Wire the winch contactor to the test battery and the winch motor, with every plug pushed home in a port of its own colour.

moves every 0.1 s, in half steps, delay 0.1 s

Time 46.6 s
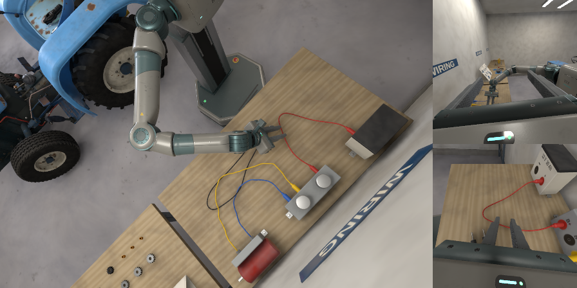C570 R498771326553576537557500418030e378706312 L531649408426507434433490574128e562719487

R389530501498438502500
R411534502498452502500
R442532503498470502500
R468526505
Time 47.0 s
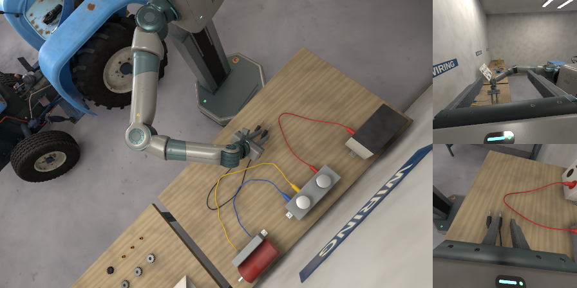C570 R483775326540577550578500437030e375707313 L531649408426507434433490574128e562719487

hold
R495508505
hold
hold
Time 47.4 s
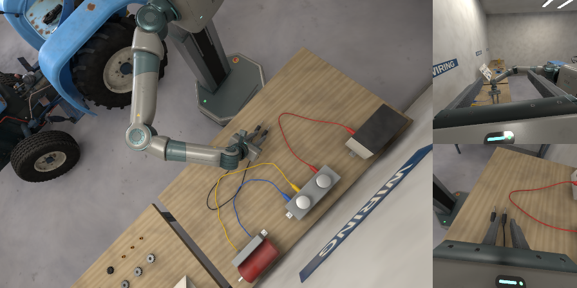C570 R481778326538577551580500440030e374708313 L531649408426507434433490574128e562719487

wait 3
R501496504
R503496506
hold
hold
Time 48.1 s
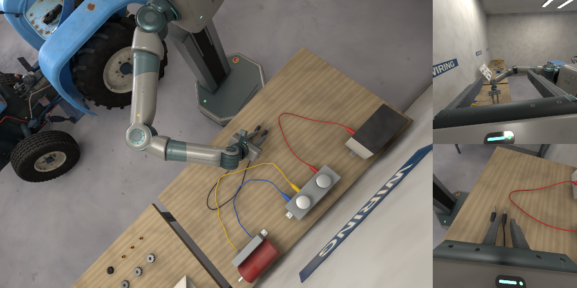C570 R481778326538577551580500440030e375708313 L531649408426507434433490574128e562719487

hold
R506516513
R514534522498498500500
R519550529
